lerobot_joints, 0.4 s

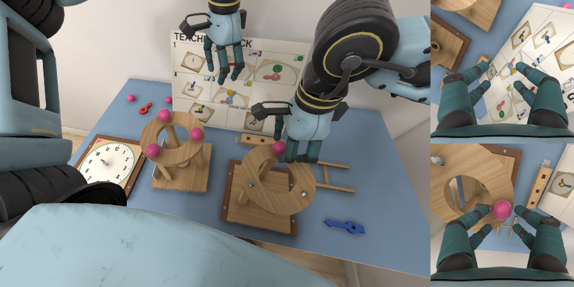R joints 104 28 -83 117 -74 101 -109, 348 -56 206, 3 -8 -100, 94 33 0, 38, tips 19 -27 131, 19 27 131, -19 27 131, -19 -27 131. L joints 124 36 -108 92 -63 92 98, 484 149 250, 1 -1 -100, 69 72 0, 42, tips 19 29 131, 19 -29 131, -19 -29 131, -19 29 131. Torso joints 542. Head 21 58. Camera 117 25 517, 49 19 -85, 36 -93 0
{"right_j1.pos": 103.7, "right_j2.pos": 28.2, "right_j3.pos": -82.7, "right_j4.pos": 117.4, "right_j5.pos": -74.4, "right_j6.pos": 100.9, "right_j7.pos": -108.8, "right_grip.pos": 34, "right_thumb_x.pos": 18.9, "right_thumb_y.pos": -27.4, "right_thumb_z.pos": 131.0, "right_index_x.pos": 18.6, "right_index_y.pos": 27.2, "right_index_z.pos": 131.1, "right_middle_x.pos": -18.6, "right_middle_y.pos": 26.7, "right_middle_z.pos": 130.8, "right_ring_x.pos": -18.6, "right_ring_y.pos": -26.8, "right_ring_z.pos": 130.8, "left_j1.pos": 123.7, "left_j2.pos": 35.7, "left_j3.pos": -107.6, "left_j4.pos": 91.5, "left_j5.pos": -63.3, "left_j6.pos": 91.9, "left_j7.pos": 98.4, "left_grip.pos": 37, "left_thumb_x.pos": 18.6, "left_thumb_y.pos": 29.0, "left_thumb_z.pos": 131.1, "left_index_x.pos": 18.6, "left_index_y.pos": -28.8, "left_index_z.pos": 131.2, "left_middle_x.pos": -18.6, "left_middle_y.pos": -28.7, "left_middle_z.pos": 131.0, "left_ring_x.pos": -18.6, "left_ring_y.pos": 28.7, "left_ring_z.pos": 130.9, "t1.pos": 541.8, "pan.pos": 21.3, "tilt.pos": 58.1}

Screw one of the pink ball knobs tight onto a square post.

{"right_j1.pos": 99.8, "right_j2.pos": 28.0, "right_j3.pos": -79.4, "right_j4.pos": 117.6, "right_j5.pos": -79.6, "right_j6.pos": 100.7, "right_j7.pos": -162.5, "right_grip.pos": 34, "right_thumb_x.pos": 19.0, "right_thumb_y.pos": -27.8, "right_thumb_z.pos": 130.9, "right_index_x.pos": 18.6, "right_index_y.pos": 26.7, "right_index_z.pos": 131.1, "right_middle_x.pos": -18.6, "right_middle_y.pos": 27.0, "right_middle_z.pos": 130.9, "right_ring_x.pos": -18.6, "right_ring_y.pos": -26.8, "right_ring_z.pos": 130.6, "left_j1.pos": 123.7, "left_j2.pos": 35.7, "left_j3.pos": -107.6, "left_j4.pos": 91.5, "left_j5.pos": -63.3, "left_j6.pos": 91.8, "left_j7.pos": 98.4, "left_grip.pos": 37, "left_thumb_x.pos": 18.6, "left_thumb_y.pos": 29.1, "left_thumb_z.pos": 131.1, "left_index_x.pos": 18.6, "left_index_y.pos": -29.0, "left_index_z.pos": 131.2, "left_middle_x.pos": -18.6, "left_middle_y.pos": -28.8, "left_middle_z.pos": 131.0, "left_ring_x.pos": -18.6, "left_ring_y.pos": 28.8, "left_ring_z.pos": 130.8, "t1.pos": 542.2, "pan.pos": 21.3, "tilt.pos": 58.1}
